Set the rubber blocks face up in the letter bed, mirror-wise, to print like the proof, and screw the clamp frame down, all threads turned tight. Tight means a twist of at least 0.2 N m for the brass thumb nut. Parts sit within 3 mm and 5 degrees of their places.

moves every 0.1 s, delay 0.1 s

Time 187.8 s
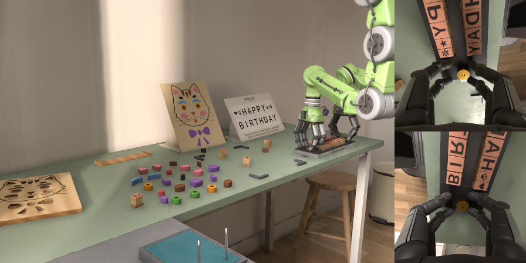C513 R654594643502600503422500562029t518477646i518523646m482523647r482477647e717544604 L605594607497600498552500415030t518523646i518477646m482477647r482523647e635544537

R511501533t500499500 L478499479
R486500523t500499500i500494499 L501499486t499491499
R469499498i500498500 L516500495t500497500i500499500
R469499473 L515499503500502501500t500499500
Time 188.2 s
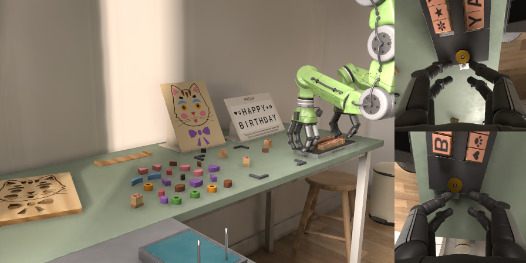C513 R654594654501600503422500563030t518477647i518523646m482523647r482477647e714544604 L599594600497600498552500415029t518523647i518478646m482477647r482523647e637543536

R489500462 L509497505500508500500
R511500473t502511498 L502497502500513500500
R530500501t501503499 L499498500500510500500
R532499525t500501500
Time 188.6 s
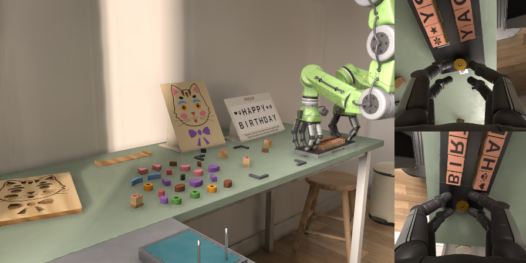C513 R655594644502600503422499562031t518478646i518524647m482523647r482477647e718543602 L602593602496600498540500409030t518523647i518477646m482477647r482523647e637543535

R514500525 L501500500500501500500
R495501512i500492499 L501500501
R485499499i500497500
R487497491500497500500i500499500
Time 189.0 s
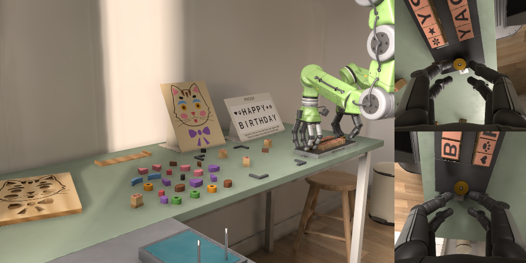C513 R657594651501600503422500562029t518477647i518523647m482523647r482477647e716544602 L602593602496600498540500408030t518523647i518477646m482477647r482523647e637543535

R491497493500483500500
R494497499500467500500i500501500
R495498501500458500500
R494499501500457500500
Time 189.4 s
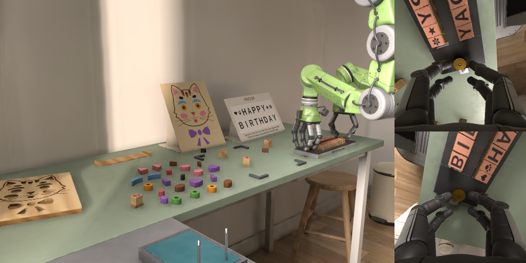C513 R652593649501600503404500527029t518477647i518523647m482523647r482477647e714544604 L602593602497600499540500408030t518523647i518477646m482477647r482523647e637543535

R494500500500457500500
R494499500501460501500
R497500499501474501500
R499500499500490500500
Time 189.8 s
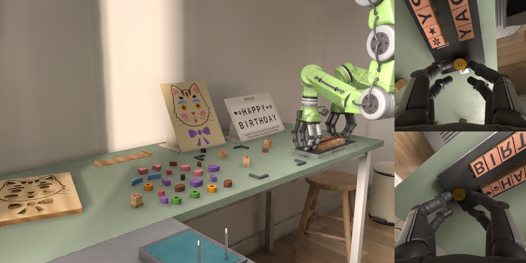C513 R650593649499600504403500477030t518477647i518523647m482523647r482477647e714543604 L602593602497600498540500408030t518523647i518477646m482477647r482523647e637543535

hold
hold
R501499500t500503500i500497500m500497500r500503500 Lt500497500i500502500m500503500r500497500
R502499499t500508500i500491500m500491500r500509500 L499499500t500492500i500508500m500508500r500492500
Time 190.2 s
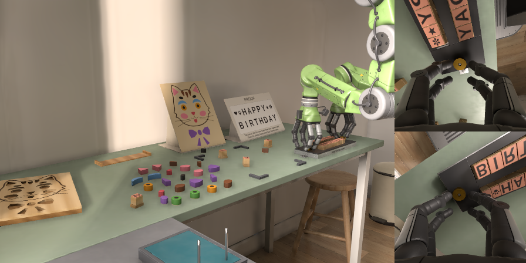C513 R650593649499600503404500473030t518478647i518523647m482523647r482477647e714543605 L602593602496600498540500408030t518523647i518477646m482477647r482523647e637543535

Rt500504500i500496500m500496500r500504500 Lt500489500i500512500m500512500r500488500
Rt500507497i500489496m500489496r500510496 Lt500498499i500504499m500504499r500496499
Rt500514493i500479490m500480490r500520490 Lt500490495i500514494m500513494r500487494
Rt500523488i500467481m500469482r500531482 Lt500481490i500527486m500523487r500477487
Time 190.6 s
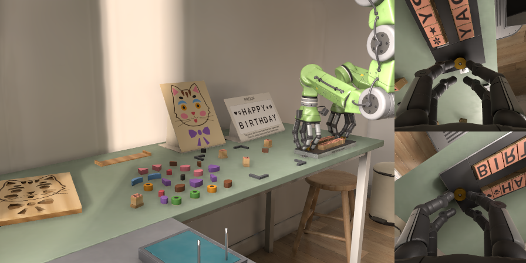C513 R651593649499600503404500473019t518482646i518517646m482514645r482485645e714543604 L602593602497600499540500408021t518518647i518481647m482486646r482514646e637543535

Rt500518492i500474487m500480489r500520490 Lt500476487i500534480m500529482r500471482
Rt500516493i500475487m500484492r500516492 Lt500481491i500526487m500516491r500484491
Ri500474487m500483492r500517492 Lt500483492i500527487m500518491r500482491
Rt500517492i500472486m500482491r500518491 Lt500482492i500528486m500518491r500482491
Rt500518492i500471485m500481490r500519490 Lt500481491i500529485m500520489r500480489
Rt500519491i500470484m500480488r500520489 Li500530484m500521488r500479488
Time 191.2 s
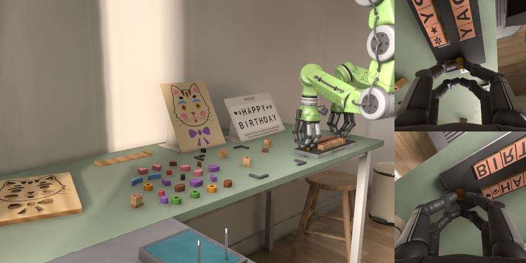C513 R650592649499600503404500474010t518487644i518513645m482505642r482495642e714543604 L602592602497600499540500408010t518512644i518486645m482495642r482505642e637543535

Rt500520490i500469482m500479487r500521487 L501503499t500480489i500531482m500522487r500478487
R501504500 L501505499
R501507500500501500500 L501507499500502500500
R502508500500509500500 L500508500499509500500
R504509500500517500500 L500509501499517500500
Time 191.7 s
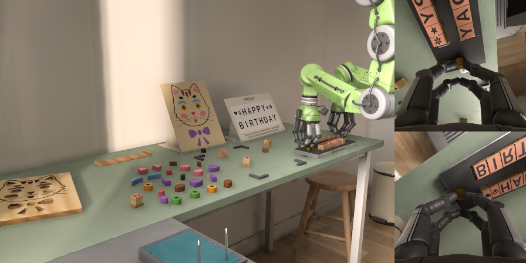C513 R650592649498600503403499476010t518487644i518513645m482505642r482495641e714543605 L602592602497600500538501407010t518512644i518486645m482495642r482505642e637543535

R504509500500522499500 L500509502499522500500
R504509500500523499500 L500509502499524500500
R505509500500524499500 L501509502499525500500
R505508500501525500500 L501509502499525500500
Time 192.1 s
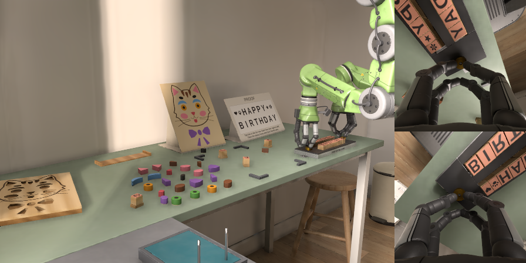C513 R651592649499600503400499501010t516487644i518513645m482505642r482495641e714543604 L602592604497600501513501401010t518512644i518486645m482495642r482505642e637543536

R505508499501524499500 L501509502498524501500
R504508499500522499500 L502509502499522501500
R503509499500514499500 L502509501499515501500
R502508499501506499500
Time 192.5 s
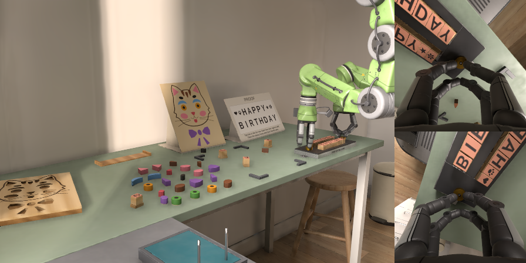C513 R653592649500600503406499534009t516488644i518513644m482505642r482495641e714544604 L601592605497600502480501402010t519512644i518486645m482495642r482505642e636543537

R502508499501502499500
hold
hold
R503508499500512499500 L502509500499512500500
